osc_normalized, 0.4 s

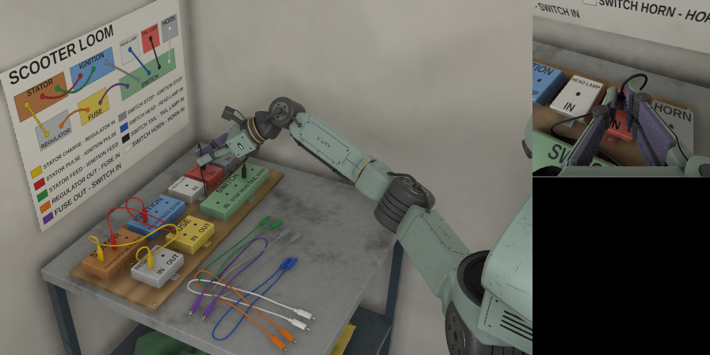R 1023 -204 76, 72 42 -56, 51 -86 1, 9. Base. Camera 67 708 892, 53 -64 -56, -77 -64 -1

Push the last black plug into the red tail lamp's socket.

[0.001, -0.003, -0.052, 0.000, 0.000, 0.000, 1.00, 0.000, 0.000, 0.000]
